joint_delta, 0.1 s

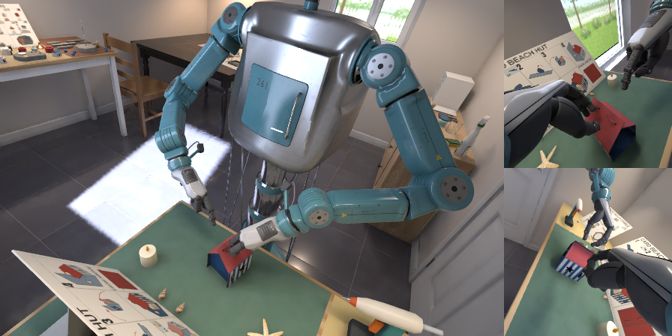R joints 31 24 -57 92 63 -51 -32, 378 1 123, -2 16 -99, 25 96 15, 0, tips 33 78 94, 29 110 121, 5 40 64. L joints 14 53 -48 113 36 -36 43, 377 171 135, -6 -37 -93, -96 26 -5, 20, tips 15 -30 125, 23 -64 125, 6 -65 125. Torso joints 500. Base. Camera 723 401 687, -66 -46 -59, -65 74 14

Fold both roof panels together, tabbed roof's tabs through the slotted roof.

Rt500500500i500501500m500500500 L500500500500500500500501t500500500i500500500m500500500 B500500497
